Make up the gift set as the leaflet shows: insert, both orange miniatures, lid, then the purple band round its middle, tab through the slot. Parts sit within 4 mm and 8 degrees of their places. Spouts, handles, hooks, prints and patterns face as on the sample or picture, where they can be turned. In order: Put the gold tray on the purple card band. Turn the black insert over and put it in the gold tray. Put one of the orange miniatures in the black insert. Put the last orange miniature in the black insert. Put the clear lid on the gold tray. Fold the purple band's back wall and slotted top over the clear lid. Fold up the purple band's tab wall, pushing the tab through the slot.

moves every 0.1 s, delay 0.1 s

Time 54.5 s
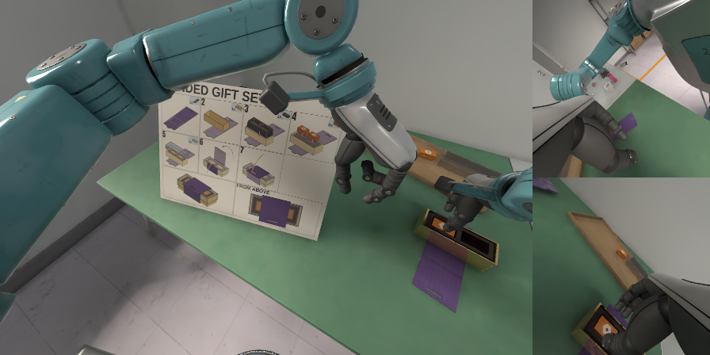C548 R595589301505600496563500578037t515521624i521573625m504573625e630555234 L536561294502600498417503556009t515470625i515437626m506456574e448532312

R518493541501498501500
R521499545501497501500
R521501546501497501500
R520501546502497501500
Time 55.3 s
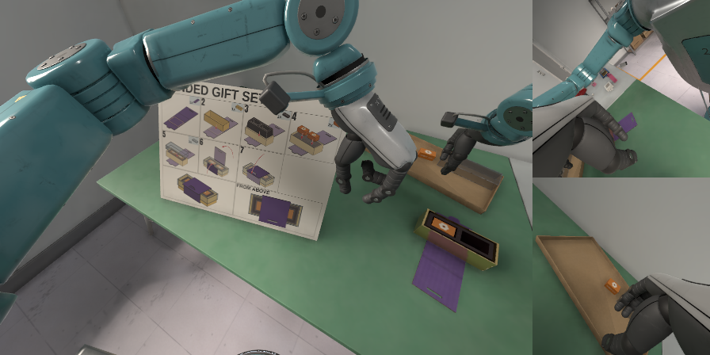C548 R610585336502600498557501582038t515520624i521573626m504574626e622554250 L536561294502600498417503556009t515470625i515437626m506456574e448532312

R520502546502497500500e477493530
R518506542502497500500
R516509537
R511512524501499500500
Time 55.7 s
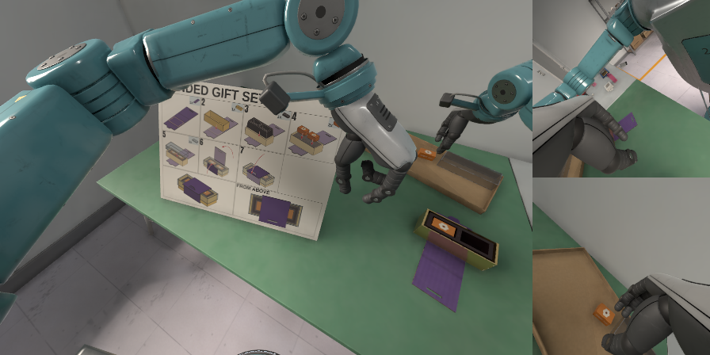C548 R619586355500600499553501585038t515520624i521573626m504574626e613551263 L536561294502600498417503556009t515470625i515437626m506456574e448532312

R505512512
R502508504
R501504501
hold
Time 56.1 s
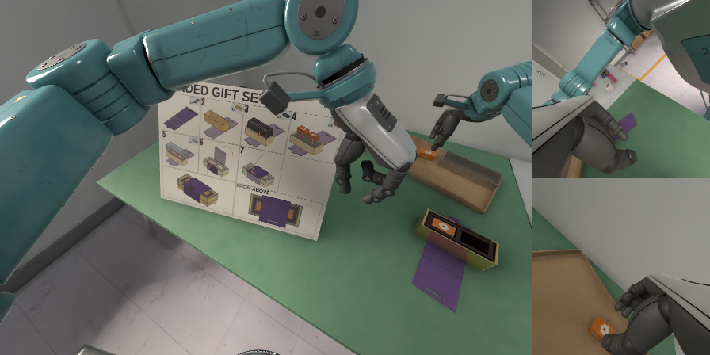C548 R622590362500600499552501585038t515520624i521573626m504574626e606550269 L536561294502600498417503556009t515470625i515437626m506456574e448532312

hold
hold
R500504500
R500509500
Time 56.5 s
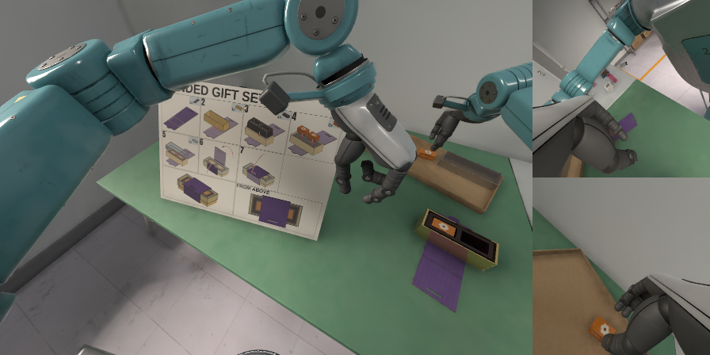C548 R622590362500600500552500585038t515520624i521573626m504574626e606551268 L536561294502600498417503556009t515470625i515437626m506456574e448532312

R501515500
R500518500
R500516500
R500512500
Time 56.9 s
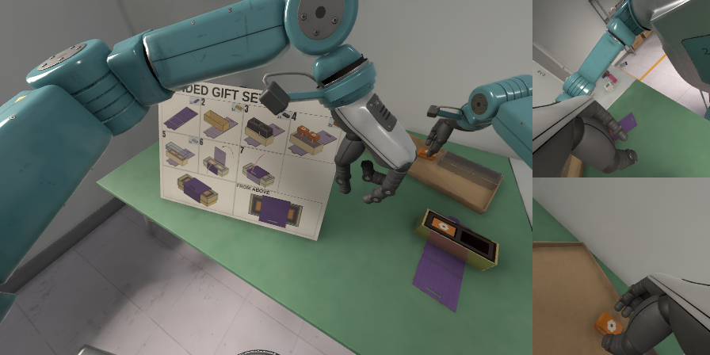C548 R622597362500600500552500585038t515520624i521573626m504574626e606553268 L536561294502600498417503556009t515470625i515437626m506456574e448532312

R500506500
hold
hold
Rt500503500i500496500m500497500
Rt500505500i500494500m500494500
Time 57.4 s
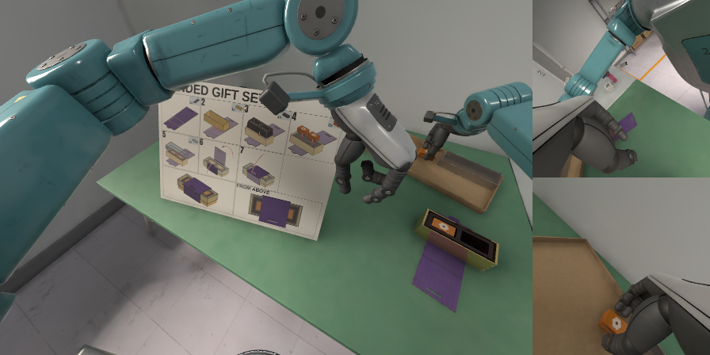C548 R622599362500600500552500585038t515520624i521573626m504574626e606555268 L536561294502600498417503556009t515470625i515437626m506456574e448532312

Rt500505500i500494500
Rt500505500i500493500m500494500
Rt500504500i500493500m500494500
Rt500504500i500493500m500494500
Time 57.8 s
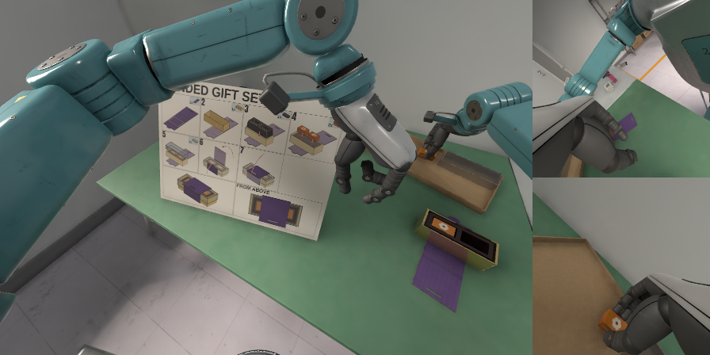C548 R622599362500600500552500585025t515526624i521566626m504567626e606555268 L536561294502600498417503556009t515470625i515437626m506456574e448532312

Rt500504500i500493500m500494500
Rt500501499i500497499m500499499
Rt500503499i500497498
Rm500500499
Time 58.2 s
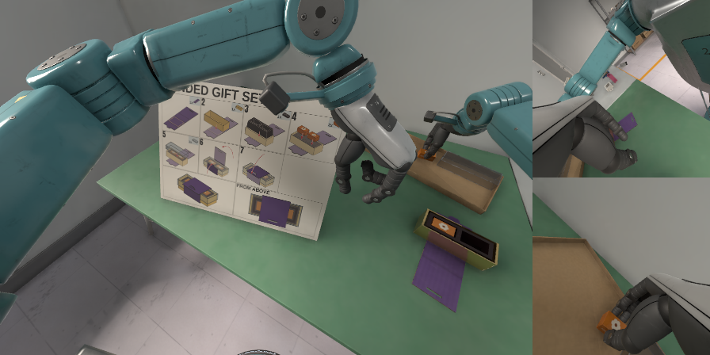C548 R622599362500600500552500585022t515526625i521562626m504563626e606555268 L536561294502600498417503556009t515470625i515437626m506456574e448532312

hold
hold
R500493500
R500485499
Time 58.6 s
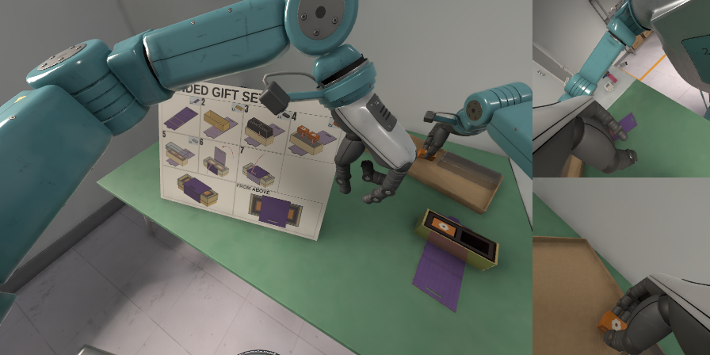C548 R622599362500600500552500585022t515526624i522562625m504563625e606555268 L536561294502600498417503556009t515470625i515437626m506456574e448532312

R498475492
R495472482500501500500
R493478467500503500500e530498472
R490487454500503500500e534501463
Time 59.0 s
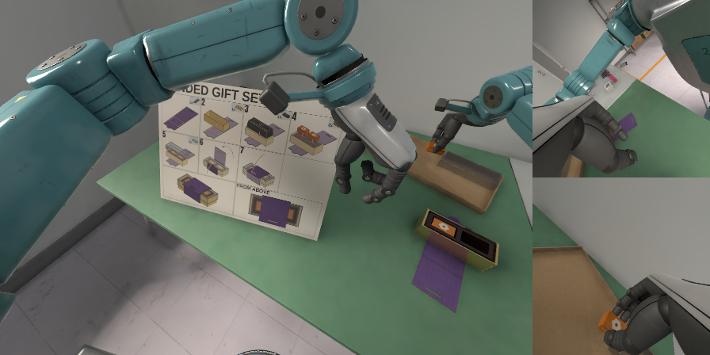C548 R620589357500600500553500585022t515526624i522562625m504563625e610553265 L536561294502600498417503556009t515470625i515437626m506456574e448532312

R488493447499503500500e532503459
R487494446499504500500e526503461
R487497447499504501500e523501462
R487497447499504501500e520497463
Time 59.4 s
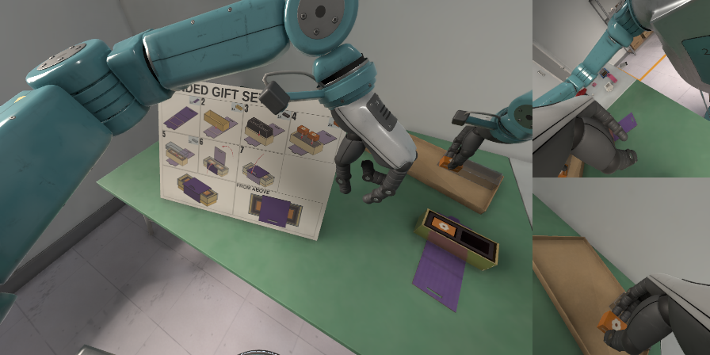C548 R615585335501600501557499582022t515526624i522562625m504563625e623553249 L536561294502600498417503556009t515470625i515437626m506456574e448532312

R487496446499504501500
R487496446499504501500
R487497447499503501500
R488498448499503500500
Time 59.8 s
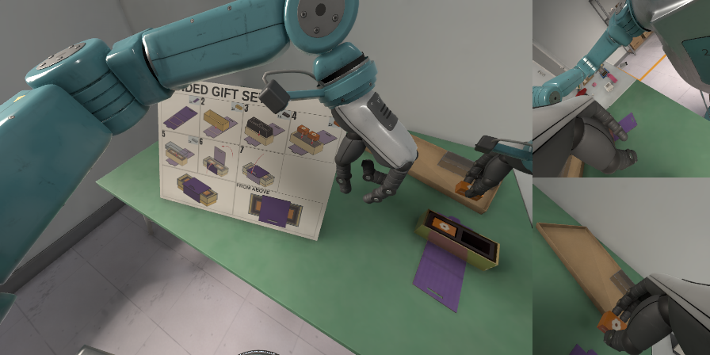C548 R610583312500600501562499579022t515526624i522562625m504563625e631552233 L536561294502600498417503556009t515470625i515437626m506456574e448531312

R489502450499504500500
R489508456
R493512471498502501500
R497514486
